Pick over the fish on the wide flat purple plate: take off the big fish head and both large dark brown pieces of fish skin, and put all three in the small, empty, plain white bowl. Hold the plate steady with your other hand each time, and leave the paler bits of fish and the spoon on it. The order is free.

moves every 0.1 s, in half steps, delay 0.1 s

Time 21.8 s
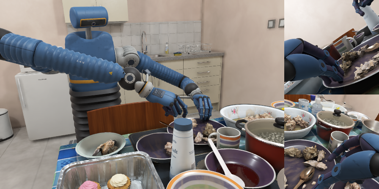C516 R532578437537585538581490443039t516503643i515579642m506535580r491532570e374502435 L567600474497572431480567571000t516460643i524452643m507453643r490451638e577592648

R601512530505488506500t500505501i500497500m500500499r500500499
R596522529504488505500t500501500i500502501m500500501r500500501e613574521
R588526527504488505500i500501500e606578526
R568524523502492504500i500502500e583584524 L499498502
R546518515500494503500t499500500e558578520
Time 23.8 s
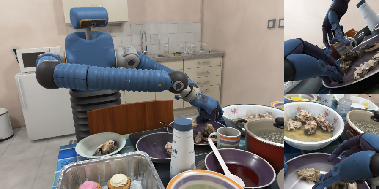C516 R566588448521587544590500456037t515504644i515578642m506535580r491532570e411531442 L567600474497572431480567571000t516459643i524452643m506453643r490451638e578593648

R512536527482500507500e532528517
R506536515490500503500e521550512
R502534507e513564510
R501530506e510566510
R499516504e507542508
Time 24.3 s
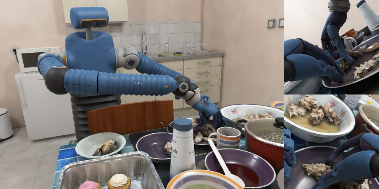C516 R569600453516594531589500455037t515504644i515578642m506535580r491532570e416540445 L567600474497572431480567571000t516459643i524452643m506453643r490451638e578593648

Re508520506
hold
Rr500500501
Rt500501500i500499500
Rt500504500i500496500
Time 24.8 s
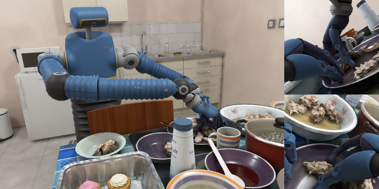C516 R569602454517594530589499455037t515504644i515577642m506535580r491532570e415544445 L568600474497572431480567571000t516459643i524452643m506453643r490451638e578592648

hold
Rt500505500i500496500
Rt499505500i499496500
Rt499505500i500496500
Rt499505500i500496500
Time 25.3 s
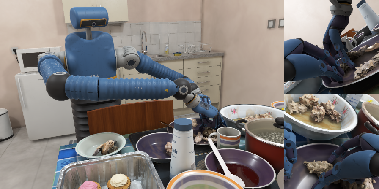C516 R569603454516594530589499455030t516509644i515572642m506535580r491532571e416544445 L568600474497572431480567571000t516459643i524452643m506453643r490451638e578592648

Rt499505500i500496500
Rt499505500i500496500
Rt499505500i500496500
Rt498501500i500501500
Rt499504500i501497499r500500499
